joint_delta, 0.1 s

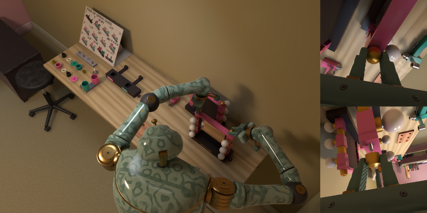R joints 69 71 -67 113 123 -59 -20, 473 -228 282, 29 67 -68, -92 40 -1, 24. L joints 104 -7 -108 47 140 -100 163, 561 -26 267, -1 0 -100, -99 14 1, 24. Torso joints 368. Base. Camera -410 -199 1641, 54 23 -81, 34 -94 -3

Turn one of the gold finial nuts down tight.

R499498500497499501499476 L496503511503485498446476 B500500500
